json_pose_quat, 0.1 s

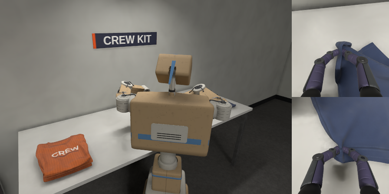R 389 64 819, 37 28 -88, 58 -82 -1, 1, tips 0 -7 145, 0 10 146. L 595 331 872, 53 40 -74, 61 -79 1, 0, tips 0 8 146, 0 -9 147. Base. Camera -940 -10 1633, 91 15 -37, 16 -99 1
{"right": {"position": [0.389, 0.064, 0.819], "rotation": [0.079, -0.926, -0.293, -0.227], "gripper": 0.001, "thumb": [0.000, -0.007, 0.145], "index": [0.000, 0.010, 0.146]}, "left": {"position": [0.595, 0.331, 0.872], "rotation": [0.110, -0.883, -0.304, -0.340], "gripper": 0.000, "thumb": [0.000, 0.008, 0.146], "index": [0.000, -0.009, 0.147]}, "base": [0.000, 0.000, 0.000]}

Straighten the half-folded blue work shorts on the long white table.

{"right": {"position": [0.390, 0.059, 0.832], "rotation": [0.100, -0.927, -0.288, -0.218], "gripper": 0.000, "thumb": [0.000, 0.019, 0.129], "index": [0.000, -0.027, 0.121]}, "left": {"position": [0.603, 0.325, 0.898], "rotation": [0.099, -0.881, -0.312, -0.342], "thumb": [0.000, -0.007, 0.139], "index": [0.000, 0.012, 0.136]}}
